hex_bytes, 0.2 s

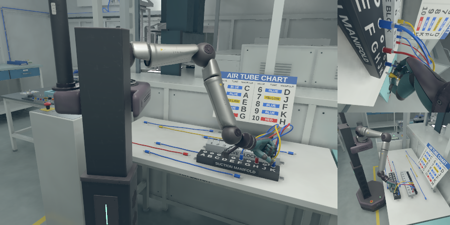R 452 470 882, 74 54 -40, 47 0 88, 0, tips 17 37 105, 19 57 108, 6 45 62, -10 43 56, -22 42 51. Base. Camera 554, 1 29 96, 100 -2 0

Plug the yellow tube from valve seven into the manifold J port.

83D8F97D67BF7FB7D3FFF7ED7B283C7EC84E83D8008057EE800800800800800800800800800
